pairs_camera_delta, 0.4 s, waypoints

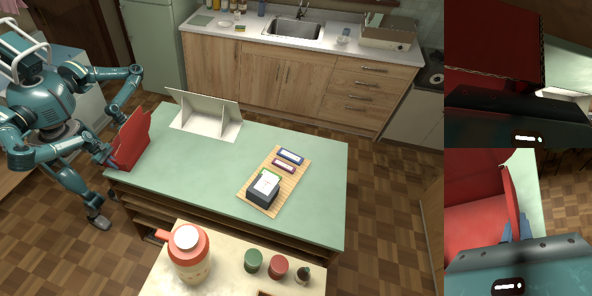R -552 94 1350, 54 67 51, -28 71 -65, 9. L -481 -68 1499, 54 67 50, 28 -71 64, 10. Base. Camera 1945, -1 -67 -74

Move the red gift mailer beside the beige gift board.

R: position x=-1 y=+4 z=+0 rotation rx=+0.4 ry=+0.0 rz=-0.5 grip=+20 | L: position x=+4 y=-2 z=+4 rotation rx=+0.6 ry=+0.0 rz=-1.3 grip=-10 | base forward=+0 left=+0 turn_left=+0.0
